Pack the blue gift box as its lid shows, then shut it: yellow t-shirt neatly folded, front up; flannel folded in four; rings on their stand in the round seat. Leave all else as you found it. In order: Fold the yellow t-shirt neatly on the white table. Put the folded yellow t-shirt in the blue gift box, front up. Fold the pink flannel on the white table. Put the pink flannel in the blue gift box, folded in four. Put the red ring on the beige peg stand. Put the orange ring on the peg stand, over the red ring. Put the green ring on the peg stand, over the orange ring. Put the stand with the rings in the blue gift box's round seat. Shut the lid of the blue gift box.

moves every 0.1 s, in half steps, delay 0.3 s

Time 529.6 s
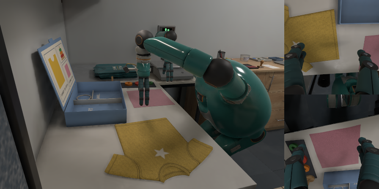C524 R542584523499600500511500401126t500425646i512574647m488574647e536540595 L503579431500600500489500599126t500575645i512426647m488426647e562539389

hold
B500502501
B500506503
B499512505
B498518507
B498523510
B498527512
B498531514
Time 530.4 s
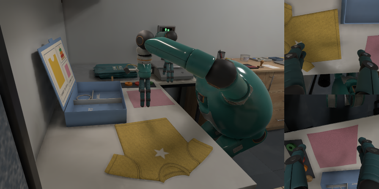C524 R542584519499600500512500401126t500425646i512574647m488574647e536540592 L504579426500600500488500599126t500575645i512426647m488426647e564539386

B497533515
B497535516
B497536516
B497535515
B497533515
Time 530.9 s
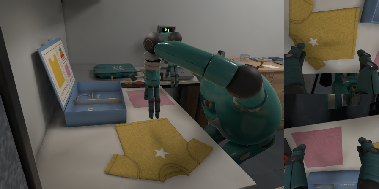C524 R546584496499600500518500402126t500425646i512574647m488574647e535540568 L513579401500600500482500598126t500575645i512426647m488426647e575539363

B498531514
B498528512
B498523510
B499517508
B499512505
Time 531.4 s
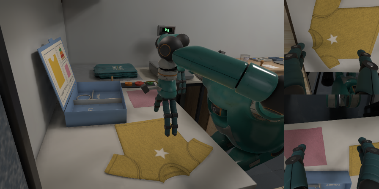C524 R549584475499600500522500403126t500425646i512574647m488574647e535540548 L521579379500600500477500597126t500575645i512426647m488426647e584539346

B500507503
hold
hold
hold
hold
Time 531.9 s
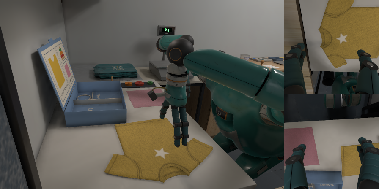C524 R551584466499600500525500403126t500425646i512574647m488574647e535540537 L525579369500600500475500597126t500575645i512426647m488426647e590539336

hold
hold
hold
R490502494500494500500t500508500i500492500m500492500 L497502499500494500500t500492500i500509500m500509500
R479502486500484500500t500512500i500488500m500488500 L495506498500484500500t500488500i500512500m500512500
R469504480500476500500t500511500i500489500m500489500 L491510496500476500500t500489500i500511500m500511500
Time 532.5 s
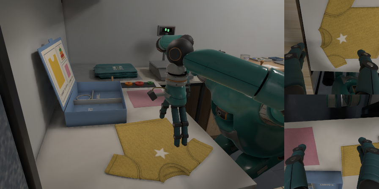C524 R551584466499600500525500403126t500425646i512574647m488574647e535540537 L525579370500600500475500597126t500575645i512426647m488426647e590539336

R462506475500470500500t500508499i500490499m500490499 L490512494500470500500t500492500i500511500m500511500
R457506471500468500500t500507500i500489500m500489500 L488512495500468500500t500493500i500511500m500511500
R455506472500466500500t500506500i500489500m500489500 L488514495500468500500t500494500i500511500m500511500
R455506472500466500500t500506500i500488500m500488500 L488514495500468500500t500494500i500511500m500511500
R455506472498468501500t500507500i500489500m500489500e489510476 L490512494500466500500t500493500i500511500m500511500
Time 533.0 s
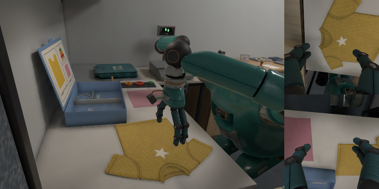C524 R544585461500600500543500410101t500440646i512558647m488558647e532543532 L523581369500600500457500590101t500561646i512442647m488442647e589540337

R455506472498468501500t500508500i500489500m500489500 L488512495500466500500t500492500i500511500m500511500
R457504471499466503500t500508500i500488500m500488500 L489512497500468500500t500492500i500511500m500511500
R455504472501466502500t500509500i500489500m500489500 L489512497500468500500t500491500i500511500m500511500e496496505
R455506472500466500500t500509500i500495500m500495500 L488512495500466500500t500491500i500505500m500505500e496496505
R455506472500468500500t500509500i500496500m500496500 L488512495498466501500t500491500i500505500m500505500e496498505
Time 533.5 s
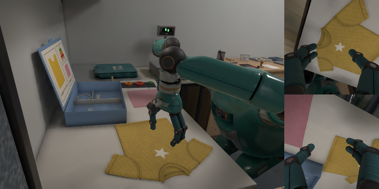C524 R532587454500600500569500427073t500450646i512541647m488541647e528547525 L520584368500600500431500572074t500550646i512459647m488459647e587541338

R455506472498468501500t500511500 L490514494498468501500t500489500
R458506473498466501500t500507499i500492499m500492499 L490512494500468500500t500497499i500505499m500505499
R458504473500466500500t500502500i500499500m500499500 L488512495500466500500t500487497i500512497m500512497
R455506472501466502500t500502500 L488512495500466500500t500496499i500502499m500502499
R455506472499468503500 L488512495500468500500t500499501i500497501m500497501
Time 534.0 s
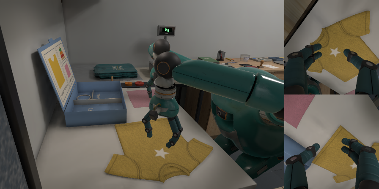C524 R519588446500600500588500452050t500465646i512532647m488532647e525551516 L517588366500600500412500548050t500536646i512468647m488468647e586541339

R455506472498468501500 L488514495500468500500t500503501
R455506472500466500500e500504466 L488514495500468500500
R455506472501466502500e500500459 L488512495500468500500i500498500m500498500
R457504471499466503500e501500461 L491512496500468500500
R457504471498468501500 L491512496500466500500
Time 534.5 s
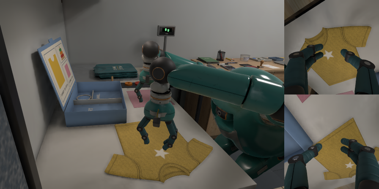C524 R509589440500600500598499478046t500467646i512531647m488531647e524553509 L514591365500600500402500521044t500532646i512471647m488471647e584542340

R455506472500466500500 L488514495500466500500
R455506472501466502500 L488514495500468500500
R456504474499468503500 L488512495500468500500
R465504478499474503500 L491508496498474501500
R475502484500480500500 L495506498498482501500
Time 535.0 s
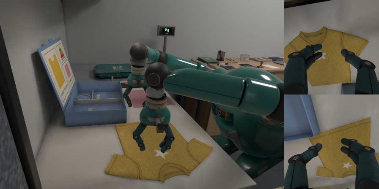C524 R495591431501600500599499513046t500467646i512531647m488531647e525554494 L511595364500600500401500487047t500532645i512469647m488469647e582543341

R486500491500490500500 L497504499500490500500
hold
hold
hold
R500510500 L501508497
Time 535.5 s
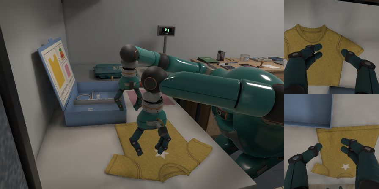C524 R488592427501600500595499530046t500467646i512531647m488531647e527555486 L509597363500600500405500470047t500532645i512469647m488469647e581543342

R500522500 L503516496
R500536500 L503526494e503506494
R498544501 L504532491e507506492
R499548503 L504536491e506510490
R499546503 L504536491e503514489
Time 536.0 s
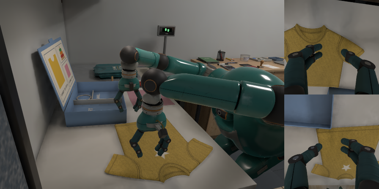C524 R488595427500600500595500530046t500467646i512531647m488531647e526557488 L510599363500600500405500469047t500532645i512469647m488469647e581544341

R498548501499500503500 L504536491500502500500e504510491
R498548501 L504536491e504512491
R500538500 L503530494
R500526500 L503520496
R500512500 L501510497
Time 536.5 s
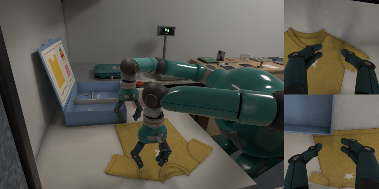C524 R488606427500600500595500530046t500467646i512531647m488531647e524563491 L511608360500600500405500470047t500532645i512469647m488469647e582546339

hold
hold
hold
R500502500 L500500500
R500504500 L500504500
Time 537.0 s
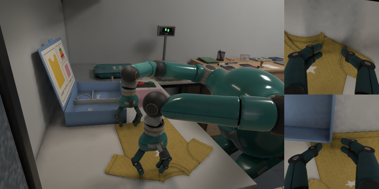C524 R488613427499600500595501530046t500467646i512531647m488531647e523566492 L511613359500600500405500470047t500532645i512469647m488469647e582548337

R500506500 L500506500
R500506500 L500506500
R500506500 L500506500
R500508500 L500506500
R500508500 L501508502
R500508500 L501508502
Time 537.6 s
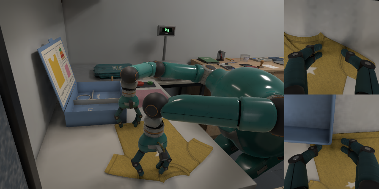C524 R488614427499600500595501530046t500467646i512531647m488531647e523567492 L511614359500600500405500470047t500532645i512469647m488469647e582549337

L500508500
Ri500501500m500501500 L499508498
hold
hold
hold
R498508501m500502500
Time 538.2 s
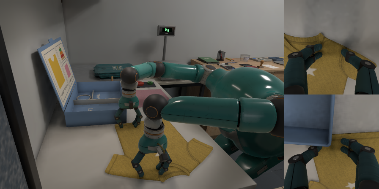C524 R488614427499600500595501530046t500467646i512530646m488530646e523567492 L511615359500600500405500470047t500532645i512469646m488469646e582549337

Ri500502501 L500508500
hold
Rm500502501 Li500500501
hold
Lt500499501m500500501
hold
Rt500501500i500502501
Rt500501499
Rt500503500i500500501m500500501 Lt500497499i500502500m500502500
Rt500505500i500496500m500496500 Lt500493499i500505500m500506500
Ri500495500m500495500 L499508498i500505500
Rt500505500i500495500m500495500 Lt500495500i500505500m500506500
Rt500505500i500495500m500495500 Lt500495500i500505500m500505500
Rt500505500i500496500m500496500 Lt500496500i500505500m500505500
Rt500505500i500496500m500496500 Lt500495500i500505500m500505500
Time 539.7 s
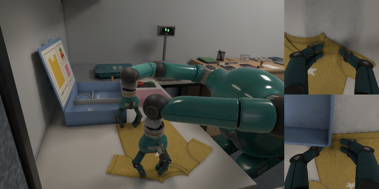C524 R488614427500600500595501530039t500472645i512528646m488528646e523567492 L511615359500600500405500470037t500527645i512472647m488473647e582549337

Rt500505500i500496500m500496500 Lt500496500i500505500m500505500
Rt500505500i500496500m500496500 Lt500496500i500504500m500505500
Rt500505500i500496500m500496500 L500508500t500496500i500504500m500505500
Rt500504500i500497501m500496501 Lt500496500i500504500m500505500
Rt500504500i500497501m500497501 Lt500496500i500504500m500504500
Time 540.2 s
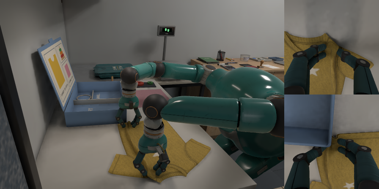C524 R488615427499600500595501530024t500480645i512521646m488522646e523567492 L511615359500600500405500470022t500520645i512480646m488480646e582549337

Rt500504501i500496501m500496501 Lt500496500m500504500
Rt500504500i500496500m500496500 L501508497t500496501i500503501m500504501
Rt500505500i500495500m500495500 L501508497500500500500t500497501i500503501m500504501
Rt500505500i500495500m500495500 Lt500496500i500504500m500504500
Rt500505500m500495500 L499510498t500495500i500505500m500505500
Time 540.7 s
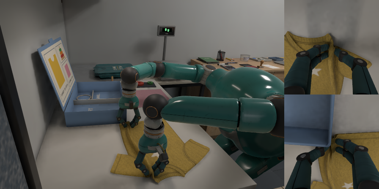C524 R488614427499600500595501530012t500487646i512516646m488516647e523567492 L511615360500600500405500470010t500513645i512486646m488487646e582549337

Rt500505500i500495500m500495500 Lt500495500m500505500
Rt500505500i500495500m500495500 L499508498t500495500i500504500m500505500
Rt500500499i500495500m500494500 Lt500500499i500505500m500506500
Rt500500499i500494499m500494499 Lt500500499i500506500m500502499
Ri500493499m500493499 Li500506499
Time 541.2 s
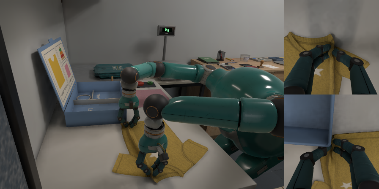C524 R488614427499600500595501530003t500491646i512511647m488511647e523567492 L511615359499600500404499470001t500509646i512491647m488491647e582549337

Ri500494499m500493499 L499508498i500507499
R497508499t500502499i500496499m500498499 Lt500491496i500507497m500508497
Rt500512495i500492496m500492496 Lt500480489i500515492m500517492
Rt500523488i500483491m500483491 Lt500470481i500523486m500525487
Rt500533480i500475486m500475486 L499508498t500469480i500524486m500525486
Rt500532479i500475486m500474485
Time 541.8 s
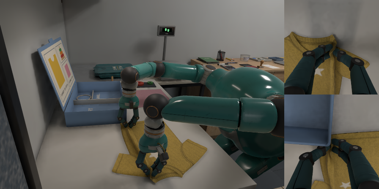C524 R488614427499600500595501530001t500489646i512507647m488507647e523567492 L511615359500600500405500470000t500511646i512495647m488493647e582549337

L499508498m500523487
hold
hold
R498508501
hold
L501510497
hold
L499508498
R498510501
hold
R498508501
hold
L501510497
hold
L501508497
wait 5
R500500500 L501500497
R499492498502500499500 L500490496
R500478496 L499476494502498499500
R500466496 L500464496
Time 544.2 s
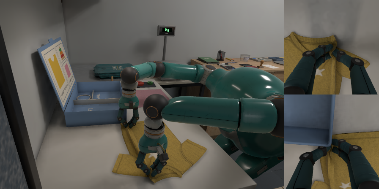C524 R488614427499600500595501530000t500490645i512506646m488507647e523567492 L511615359499600500404499470000t500509645i512496646m488495646e582549337

R501462497 L498462496499500503500
R500464496498500505500 L497462495497500506500
R500464496497502511500 L496462493496500509500
R500464496496502514500 L496462493498502513500
R497462495496502514500 L494464494496502514500
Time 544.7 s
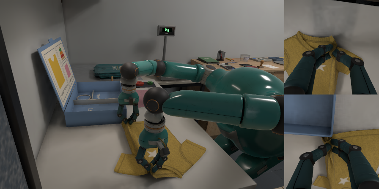C524 R488608426499600500595501530000t500491645i512505646m488506647e524564490 L511608358499600500405499470000t500509645i512496646m488495646e583547337

R497464495496502514500 L492464493496502514500
R494466494496502514500 L489464492496502514500
R494464494496502514500e505476504 L489464492496502514500
R493464492496502514500e506472503 L486464491496502514500
R493466495496502514500 L486466491496502514500
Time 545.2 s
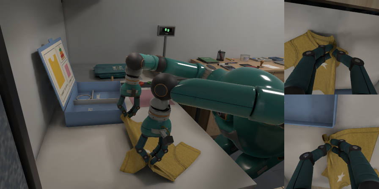C524 R487597425486599497595514528000t500491645i512505646m488506647e524558492 L509597356487599497405487471000t500509645i512496646m488495646e588544335

R490466494496502514500 L484466491496502514500
R489466492496502514500 L481466490496502514500
R489466492496502514500 L478468489497502515500e503502496
R489468492496502514500 L479468491496502514500
R490472494497502511500 L484476491497502511500
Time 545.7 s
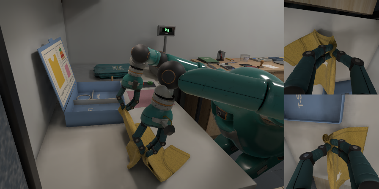C524 R485588423475597494593526526000t500491645i512505646m488506647e526553493 L505588354476597494407475474000t500509645i512496646m488496646e590541335

R493480495498502508500 L487480493496502509500
L494490497
hold
R498500501
hold
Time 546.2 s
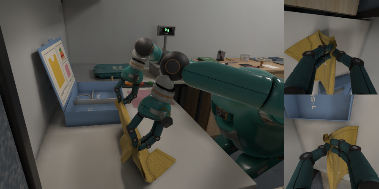C524 R482580421465593491590536523000t500491645i512505646m488506646e527549493 L500581352465593491410464477000t500509645i512496646m488496646e591541335

hold
hold
hold
R497494499499500503500 L496494497499500503500
R492484498498500505500 L492484498499500507500
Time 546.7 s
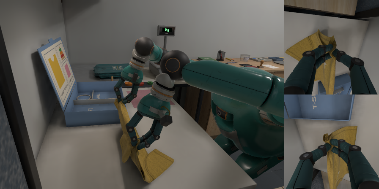C524 R482580421464593491590537523000t500491645i512505646m488506646e527549492 L500580352464593491410463477000t500509645i512496646m488496646e591541335

R487474498499500510500 L486474496499500510500
R485468497497500511500 L484470495499500510500
R482468496497500511500 L482468496497500511500e494506501
R482468496498500513500 L482466496497500511500
R483466493498500513500 L483468493498500513500
R483464493496500514500 L482464496496500514500
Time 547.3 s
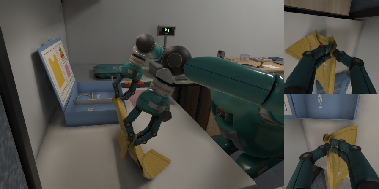C524 R479575420459591490588542523000t500491645i512505646m488506646e528547492 L497575351459591490412458477000t500509645i512496646m488496646e591540335

R482466496496500514500 L484466495496500514500
R482466496497500511500m500475486 L482466496498500513500
R482466496497500511500 L481466494497500511500
R484468495498500513500 L482466496497500511500
R482468496498500513500 L482466496498500513500e495502503
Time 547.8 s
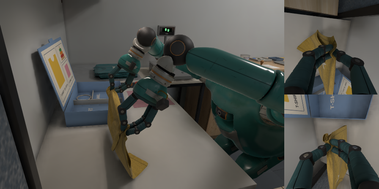C524 R474566419449585487582553522000t500490645i512505646m488506646e529544491 L492566350449585487418447479000t500509645i512496646m488496646e590540336

R481466494496500514500 L484466495496498514500e494504501
R481466494496500514500 L483468493495498512500
R482466496497500511500 L482468496498500513500
R482468496497500511500 L482468496498500513500
R484466495496500514500 L483466493498500513500
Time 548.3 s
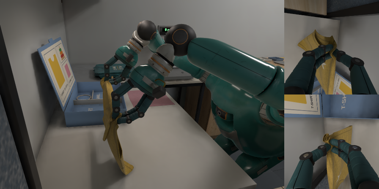C524 R469557418440578485576562520000t500491645i512505646m488506646e531541489 L487557348440578485424438480000t500509645i512496646m488496646e588539337

R484466495496500514500 L482466496497500511500
R482468496498502513500 L482468496497500511500
R486476496499500510500 L486474496497500511500
R489480497498500508500 L491482496498500508500
L495490498
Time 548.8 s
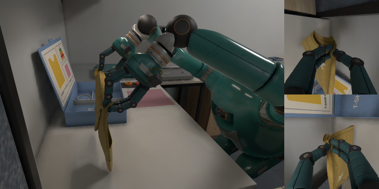C524 R464547417431571482568571518000t500490645i512505646m488506646e533538487 L482547347432571483431430482000t500509645i512496646m488496646e587538339

L498496501
R500500500
hold
hold
hold
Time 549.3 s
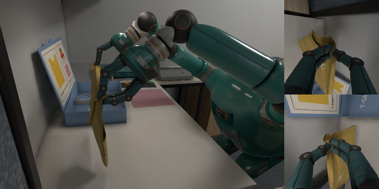C524 R462543416428567482564575517000t500490646i512504646m488505646e534537486 L479543347428567482435426483000t500509645i512496646m488496646e586537340

hold
R506500503 L507500501
R515502506501500497500 L515502503
R524504507e500492521 L524502507
R529506507501500497500 L530506509501500497500e514510483
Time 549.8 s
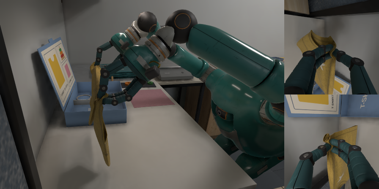C524 R462543416428567482564575517000t500490646i512504646m488505646e534537486 L480543347428567482435426483000t500509645i512496646m488496646e586537340

R532506508501500497500 L530508509
R530508509500500496500 L529510507501500497500
R529514507 L529512507501500497500
R526516506501500497500 L526514506501500497500
R524520507503500496500 L524520507501500497500
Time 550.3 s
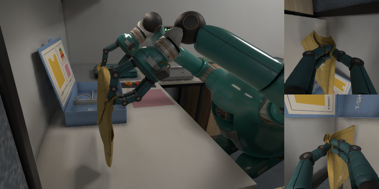C524 R468544418429568482566573517000t500490646i512504646m488505646e533536491 L486544348429568482435426483000t500509645i512496646m488496646e590539336

R524522507 L523522506501500497500
R526524506500500496500 L523524506501500497500
R524522507 L523524506503500496500
R522522506501500497500 L523524506502500495500
R523524506502500495500 L523522506
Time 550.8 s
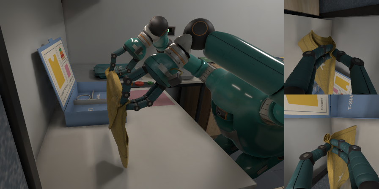C524 R475549420431570483568572518000t500490645i512505646m488506646e532537496 L493549350430569482433428482000t500509645i512496646m488496646e595541332

R524522507502500495500 L524522507500502496500
R524522507502500495500 L523522506502500495500
R523522506 L523522506
R522522506501500497500 L523522506501500497500
R522522506502500495500 L523522506502500495500
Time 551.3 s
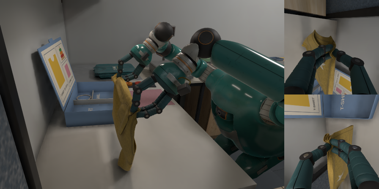C524 R482555421433572483570569518000t500490645i512505646m488506646e530539500 L500555352432572483431430482000t500509645i512496646m488496646e600543329

R522522506502500495500 L522522506
R523524506502500495500 L522524506503500496500
R523524506e499500512 L523524506502502495500
R523522506500500496500 L523522506
R523522508500500496500 L523522506500500496500
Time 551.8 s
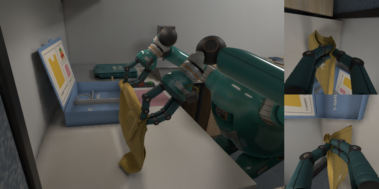C524 R488561423436575484573566519000t500491645i512505646m488506646e529541503 L506561354435574483428433481000t500509645i512496646m488496646e603545326

R522524506502500495500 L522524506
R522524506 L521524505502500495500
R522524506503500496500 L521524505
R522524506502500495500 L521524505503500496500
R522524506 L521524505502500495500
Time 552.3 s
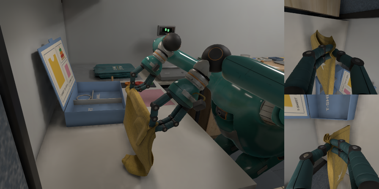C524 R494567425439577484575563519000t500491645i512505646m488506646e528542505 L512568355438577484426436481000t500509645i512496646m488496646e607547324

R521524505500500496500 L522524506
R521526505502500495500 L522524506500500496500
R519524506 L521524505
R516520505501500497500 L515520503503500496500
R512514505 L511514503
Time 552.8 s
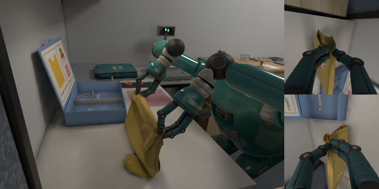C524 R500574426441580485577560520000t500491645i512505646m488506646e527544507 L518575357441579485423439480000t500509645i512496646m488496646e611548322

R506506503501500497500 L505508502
R503502501
hold
hold
hold
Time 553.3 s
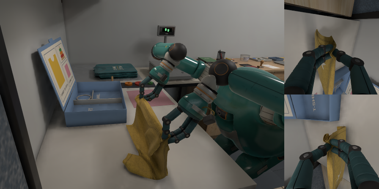C524 R504579427444581486579558521000t500491645i512505646m488506646e527546508 L522579358443581486422441480000t500509645i512496646m488496646e613550321

hold
hold
R503504501 L505504502499500498500
R510510501501500497500 L511510503500500496500
R516518505502500495500 L518516504502500495500
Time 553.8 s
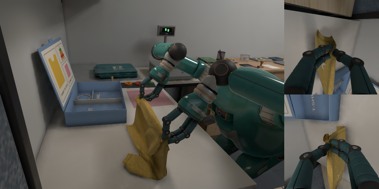C524 R504579427444582486579558521000t500491645i512505646m488506646e527546507 L522579358443581486422441480000t500509645i512496646m488496646e613550321

R522522506502500495500 L522520504502500495500
R522522506502502495500 L523522506501500493500
R523522506501502493500 L523522506502498492500
R523524506502500492500 L523524506502500492500
R523524506502500492500 L523522506502500492500e512498498
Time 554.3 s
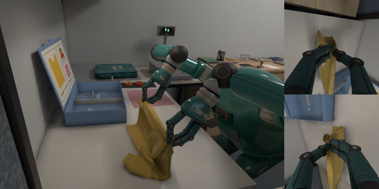C524 R508583428447583486581555521000t500491645i512505646m488506646e526547508 L526583359446583487419444480000t500509645i512496646m488496646e614550321

R523524506502500492500 L524522507502500492500
R523524506501500493500e500502500 L524522507501500493500
R523524506501500493500 L523524506501500493500
R523522508502500492500 L523522506502500492500
R523522508503500494500 L523522506502500492500
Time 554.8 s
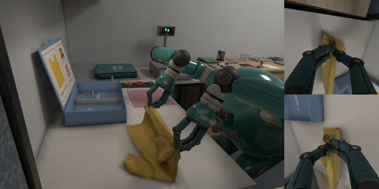C524 R515589430452587488584549522000t500491645i512505646m488506646e525549508 L532589360452587488416451478000t500509645i512496646m488496646e617551320

R523522506502500495500 L523522506502500492500
R523524506502500492500 L524522507502500492500
R523524506502500492500 L524522507502500492500
R523522506502500492500 L523522506501500493500
R523522506502500492500 L523522506501500493500
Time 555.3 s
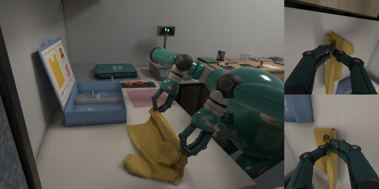C524 R522596431459590490588543523000t500491645i512505646m488506646e525552508 L540596362459591490412458478000t500509645i512496646m488496646e620552319

R523522508501500490500 L523522506502500492500
R523522508501500490500 L523522506502500492500
R523522506502500492500 L523524506501500490500
R523522506502500492500 L523522506501500490500
R523522506502500492500 L523522506502500492500
